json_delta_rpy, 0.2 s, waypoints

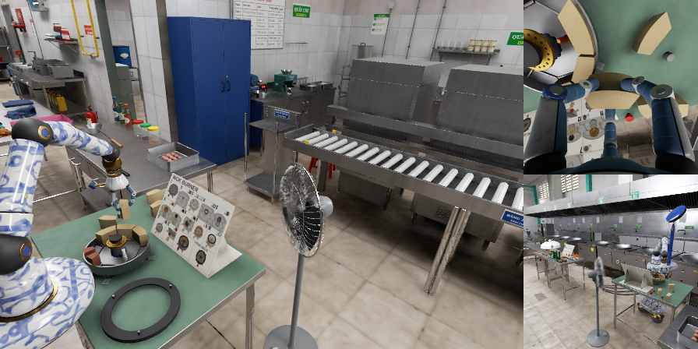R 389 391 168, 1 2 -100, 58 81 2, 42, tips 0 -28 146, 22 12 145, -30 16 147. Base. Camera 275 -875 880, 50 74 -44, 84 -55 3

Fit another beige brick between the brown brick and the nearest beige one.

{"arm": {"position": {"x": -128.6, "y": -77.5, "z": 0.7}, "rotation": {"roll": -0.5, "pitch": 0.5, "yaw": -22.1}, "grip": 0.19, "thumb": {"thumb_x": 0.0, "thumb_y": 6.7, "thumb_z": -2.3}, "index": {"index_x": -7.4, "index_y": 0.4, "index_z": -2.4}, "middle": {"middle_x": 12.9, "middle_y": -6.5, "middle_z": -4.0}}, "base": {"forward": 0.0, "left": -0.1, "turn_left": 0.0}}
